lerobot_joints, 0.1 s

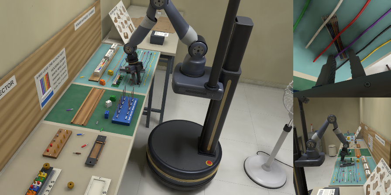R joints -8 49 100 17 47 -153, 395 96 15, -28 18 -94, -55 -84 0, 27. Torso joints 516. Base. Camera 165 1489 922, 9 -80 -59, -98 -17 8
{"j1.pos": -7.8, "j2.pos": 49.5, "j3.pos": 100.2, "j4.pos": 17.4, "j5.pos": 46.9, "j6.pos": -152.8, "grip.pos": 24, "t1.pos": 516.0, "forward.pos": 0.0, "left.pos": 0.0, "turn_left.pos": 0.0}

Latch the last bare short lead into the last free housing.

{"j1.pos": -7.7, "j2.pos": 49.9, "j3.pos": 99.8, "j4.pos": 17.3, "j5.pos": 46.9, "j6.pos": -152.8, "grip.pos": 24, "t1.pos": 516.3, "forward.pos": 0.0, "left.pos": -0.1, "turn_left.pos": 0.0}
